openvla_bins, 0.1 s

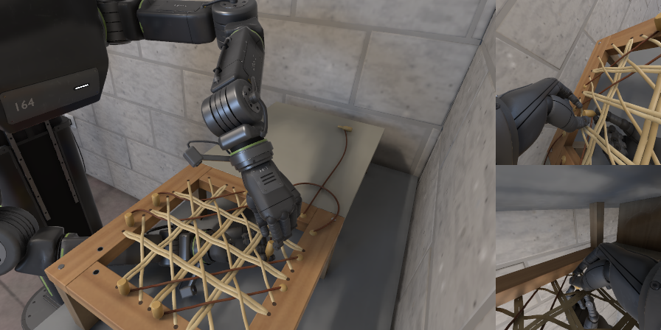R 28 149 482, 47 -15 -87, 88 1 48, 0, tips 13 33 105, 13 47 106, 6 38 53, -9 36 47, -18 35 43. L 35 111 458, 12 81 57, -49 -45 75, 9, tips 13 -24 104, 13 -55 105, 6 -36 62, -8 -34 55, -18 -32 49. Base. Camera 1261, 3 -83 -56

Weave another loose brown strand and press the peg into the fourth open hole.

128 128 128 128 128 128 0 128 128 128 128 128 128 128 128 128 128 128 128 128 128 128 128 130 129 128 128 128 28 128 128 128 128 128 128 128 128 128 128 128 128 128 128 128 128 128 128
